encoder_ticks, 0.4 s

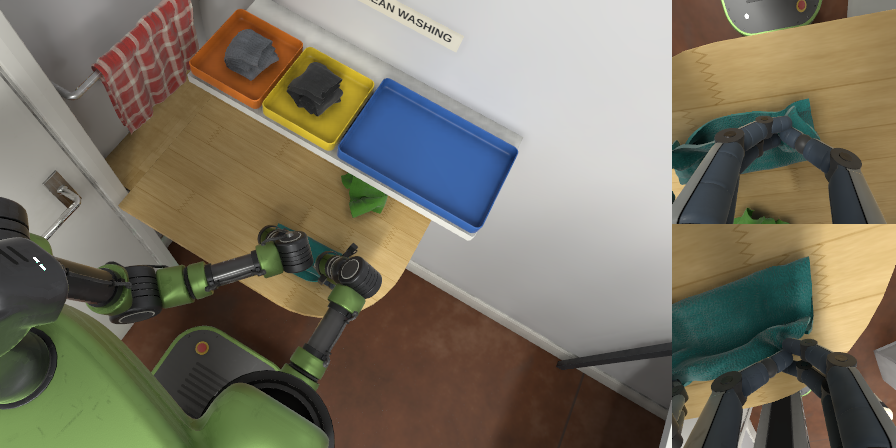R joints 1 -5 102 39 -88 99, 457 -158 56, 5 0 -100, -16 -99 -1, 0, tips 0 0 139, 12 7 145, -12 1 143. L joints -42 9 86 -40 -109 -70, 440 -4 56, 7 0 -100, 25 97 2, 0, tips 0 4 140, 12 0 142, -12 -10 145. Torso joints 708. Base. Camera 118 -215 1284, 37 9 -93, 50 -86 11
2059,1995,3208,2496,1047,3175,0,0,0,139,12,7,145,-12,1,143,1570,2148,3030,1594,807,1256,0,0,4,140,12,0,142,-12,-10,145,708,0,0,2048

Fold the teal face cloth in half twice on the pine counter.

2058,2005,3207,2498,1050,3174,0,0,16,130,12,-12,134,-12,-13,135,1573,2152,3034,1583,813,1248,0,0,-14,129,12,10,135,-12,10,135,708,0,0,2048
